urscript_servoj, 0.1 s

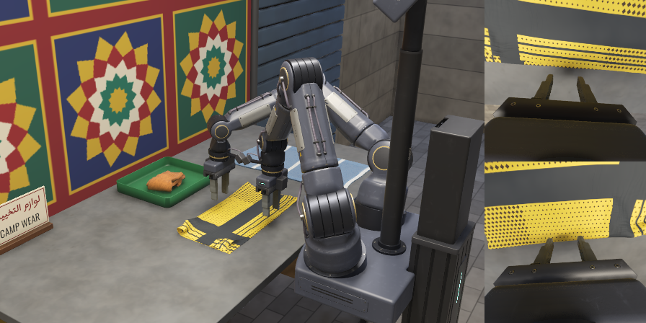R joints -1 61 31 74 -50 68 -133, 555 -40 860, 0 0 -100, 0 100 0, 48. L joints -54 48 -19 107 -3 40 40, 362 -40 860, 0 0 -100, -1 -100 0, 48. Torso joints 490. Base. Camera -469 1388 1714, 51 -77 -39, -83 -55 1
servoj([-0.0247, 1.0591, 0.5423, 1.2836, -0.8767, 1.1921, -2.3264]) # right
rq_move(144) # right
servoj([-0.9338, 0.8324, -0.3340, 1.8685, -0.0443, 0.6919, 0.7038]) # left
rq_move(145) # left
set_torso([0.490])
set_base([0.000, 0.000, 0.0000])

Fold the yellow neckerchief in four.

servoj([-0.0257, 1.1329, 0.5170, 1.2370, -0.8999, 1.1602, -2.3443]) # right
servoj([-0.8962, 0.9068, -0.3191, 1.8723, -0.0448, 0.6088, 0.6794]) # left
set_base([0.000, 0.000, 0.0002])
